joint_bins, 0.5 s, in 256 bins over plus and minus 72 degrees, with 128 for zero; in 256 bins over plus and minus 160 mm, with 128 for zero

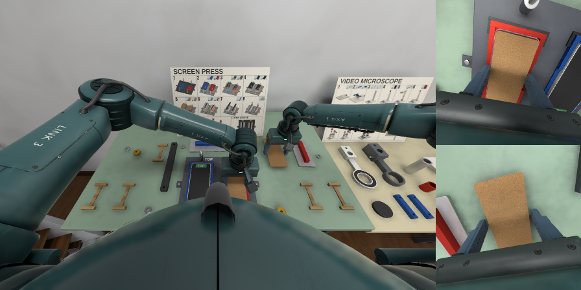R joints 87 45 -112 90 -92 66 -134, 486 -249 23, 0 0 -100, 0 100 0, 79. L joints 86 1 -109 97 -96 71 -83, 342 -65 40, 0 0 -100, 0 100 0, 63. Torso joints 379. Base. Head 0 50. Camera 106 0 522, 64 0 -77, 0 -100 0

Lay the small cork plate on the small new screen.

128 128 128 128 128 128 128 162 128 128 128 128 128 128 128 174 128 128 128 128 128 128
